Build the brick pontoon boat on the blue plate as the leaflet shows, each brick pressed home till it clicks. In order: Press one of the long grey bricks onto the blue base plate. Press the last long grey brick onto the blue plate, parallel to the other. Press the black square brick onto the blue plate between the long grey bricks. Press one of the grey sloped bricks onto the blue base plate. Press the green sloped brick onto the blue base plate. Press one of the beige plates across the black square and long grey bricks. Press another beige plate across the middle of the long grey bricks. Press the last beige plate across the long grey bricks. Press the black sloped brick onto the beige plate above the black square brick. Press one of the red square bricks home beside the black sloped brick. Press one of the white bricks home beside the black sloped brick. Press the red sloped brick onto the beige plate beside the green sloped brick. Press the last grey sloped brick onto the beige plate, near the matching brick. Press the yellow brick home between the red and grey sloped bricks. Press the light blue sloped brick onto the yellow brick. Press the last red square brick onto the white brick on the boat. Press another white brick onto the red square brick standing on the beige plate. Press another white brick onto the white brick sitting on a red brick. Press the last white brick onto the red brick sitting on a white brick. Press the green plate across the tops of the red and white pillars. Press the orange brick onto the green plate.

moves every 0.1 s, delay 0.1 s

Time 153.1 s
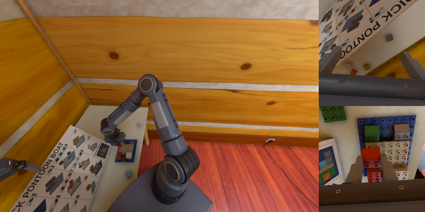C547 R433679326500600500600500502030e492572346 L366627267500600500426500433110e415538214

hold
hold
hold
hold
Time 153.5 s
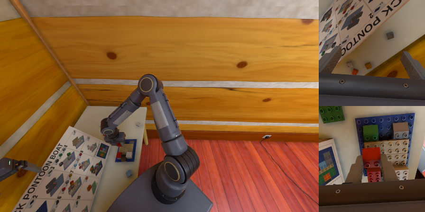C547 R433679325500600500600500502030e492572345 L365627267500600500426500433110e414538213

hold
R501506500
R501512500
R501513500
